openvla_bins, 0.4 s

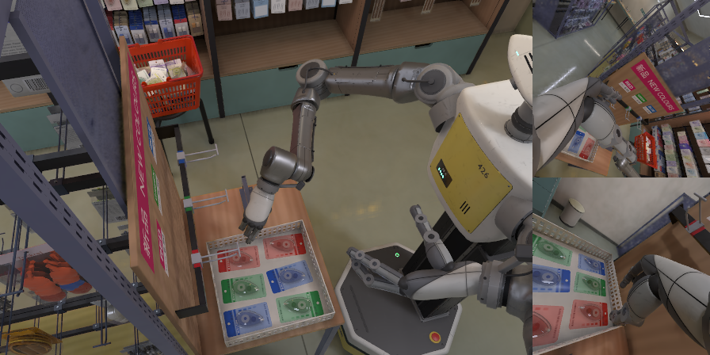R -41 160 1191, -27 59 76, -32 69 -65, 32, tips 13 17 134, 16 85 136, 6 47 80, -11 44 71. L 193 90 642, -44 -61 65, 79 -61 -4, 104, tips 9 10 133, 25 -112 135, 6 -113 135, -11 -113 131. Camera 1252, 0 -57 -82

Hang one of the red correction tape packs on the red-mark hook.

115 174 178 151 83 118 81 128 128 128 128 128 128 128 128 128 128 128 128 128 128 128 128 128 128 255 128 128 128 128 128 128 128 128 128 128 128 128
